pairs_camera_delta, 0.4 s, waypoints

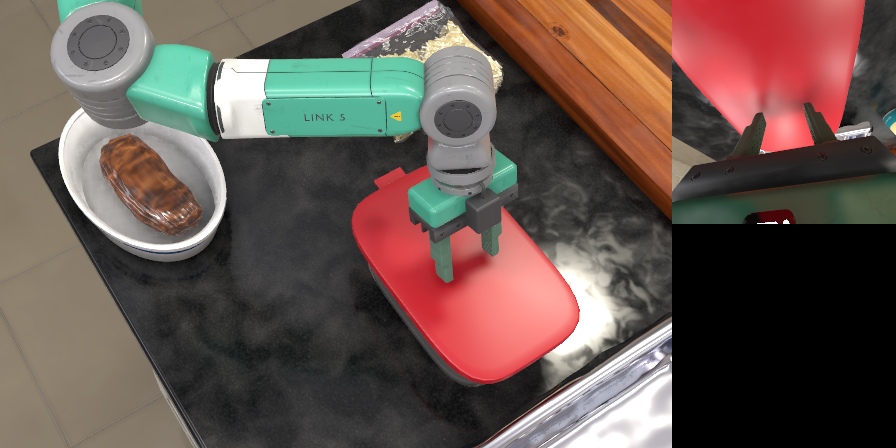R 148 37 1027, 14 72 68, 84 -45 30, 54. Camera 1911, 2 -52 -85

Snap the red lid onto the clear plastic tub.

position x=-2 y=+11 z=+21 rotation rx=-0.4 ry=+0.2 rz=-0.2
